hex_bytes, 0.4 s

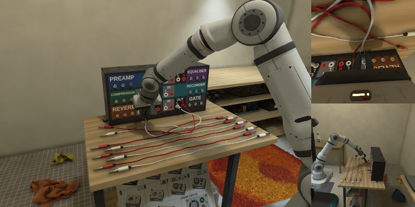R -56 361 820, -20 84 50, -94 -1 -35, 12. Base. Camera 422, 0 35 94, 100 1 0

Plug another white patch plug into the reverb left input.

79780183C800800800FFF800800800
